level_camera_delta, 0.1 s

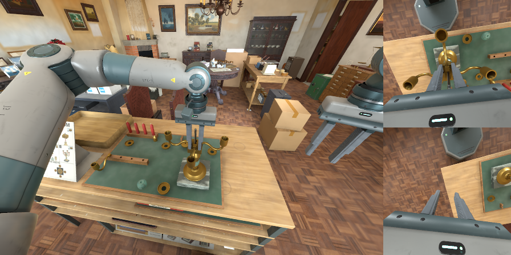R 391 297 259, 0 100 0, -85 0 52, 46. L 12 360 357, -1 100 0, -99 -1 15, 27. Base. Camera 1444, 0 60 80, 100 0 0

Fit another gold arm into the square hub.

R500500500 L500501500500499500501 B500500500
